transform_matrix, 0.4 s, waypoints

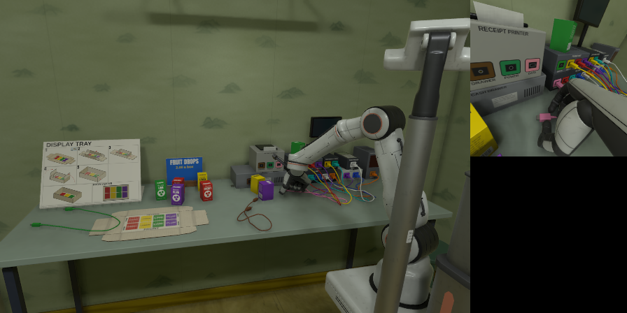R 712 124 819, 36 23 -91, 63 -78 5, 11, tips 25 43 154, 25 90 156, 9 62 102, -14 56 89, -31 56 80. Base. Camera -563 670 1391, 94 -21 -27, -21 -98 1
matrix: 0.692 0.627 0.358 0.712 0.587 -0.777 0.226 0.124 0.420 0.054 -0.906 0.819; gripper: 0.011; thumb: 0.025 0.043 0.154; index: 0.025 0.090 0.156; middle: 0.009 0.062 0.102; ring: -0.014 0.056 0.089; little: -0.031 0.056 0.080
base: 0.000 0.000 0.000

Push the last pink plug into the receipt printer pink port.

matrix: 0.693 0.627 0.357 0.713 0.588 -0.777 0.224 0.125 0.418 0.055 -0.907 0.818; gripper: 0.009; thumb: 0.024 0.046 0.153; index: 0.025 0.088 0.155; middle: 0.009 0.061 0.104; ring: -0.014 0.058 0.093; little: -0.030 0.056 0.084
